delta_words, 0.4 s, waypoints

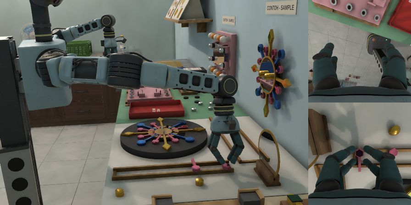R 201 442 840, 1 97 -25, -100 0 -6, 16, tips 18 -16 131, 19 16 131, -19 16 131, -19 -17 131. L -243 261 1649, 0 100 0, 34 0 -94, 112, tips 19 66 131, 19 -66 131, -19 -66 131, -19 66 131. Base. Camera 488, -1 29 96, 100 4 0

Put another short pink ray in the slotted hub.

R right 1 down 17 tipaway 0 close 16t500510500i500491500m500492500r500509500 B500500500
